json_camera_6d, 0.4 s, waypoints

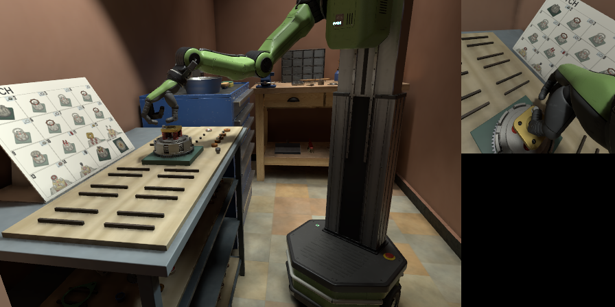R -206 -84 872, 10 99 13, -96 13 -25, 11, tips 17 29 106, 18 65 108, 6 43 74, -10 40 66. Base. Camera 1121, -5 -95 -31
{"arm": {"position": [-0.206, -0.084, 0.872], "rotation": [0.266, 0.099, -0.959, -0.959, 0.131, -0.253], "gripper": 0.011, "thumb": [0.017, 0.029, 0.106], "index": [0.018, 0.065, 0.108], "middle": [0.006, 0.043, 0.074], "ring": [-0.010, 0.040, 0.066]}, "base": [0.000, 0.000, 0.000]}

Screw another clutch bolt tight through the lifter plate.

{"arm": {"position": [-0.208, -0.104, 0.866], "rotation": [0.519, 0.240, -0.820, -0.853, 0.203, -0.480], "gripper": 0.011, "thumb": [0.017, 0.028, 0.106], "index": [0.018, 0.065, 0.108], "middle": [0.006, 0.043, 0.074], "ring": [-0.010, 0.040, 0.065]}, "base": [0.000, 0.000, 0.000]}
